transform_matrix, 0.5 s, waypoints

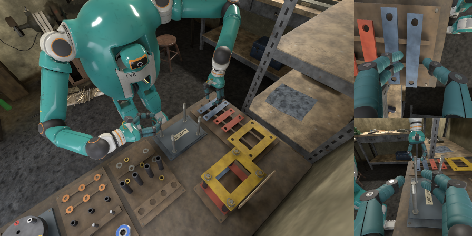R 401 -87 154, -5 98 -21, 100 5 0, 29, tips 0 -24 145, 12 23 146, -12 23 146. L 412 237 54, 4 -14 -99, -100 0 -4, 36, tips 0 27 146, 12 -26 147, -12 -26 147. Base. Camera 794 -251 705, -49 34 -80, 62 79 -5
right matrix: -0.007 0.999 -0.051 0.401 0.209 0.051 0.976 -0.087 0.978 -0.004 -0.209 0.154; gripper: 0.029; thumb: 0.000 -0.024 0.145; index: 0.012 0.023 0.146; middle: -0.012 0.023 0.146
left matrix: -0.010 -0.999 0.041 0.412 -0.990 0.004 -0.143 0.237 0.143 -0.042 -0.989 0.054; gripper: 0.036; thumb: 0.000 0.027 0.146; index: 0.012 -0.026 0.147; middle: -0.012 -0.026 0.147
base: 0.000 0.000 0.000

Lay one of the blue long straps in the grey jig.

right matrix: -0.006 0.999 -0.052 0.401 0.208 0.052 0.977 -0.092 0.978 -0.005 -0.208 0.181; gripper: 0.030; thumb: 0.000 -0.023 0.145; index: 0.012 0.022 0.146; middle: -0.012 0.022 0.146
left matrix: -0.002 -0.999 0.043 0.411 -0.990 -0.004 -0.143 0.235 0.143 -0.043 -0.989 0.023; thumb: 0.000 0.027 0.145
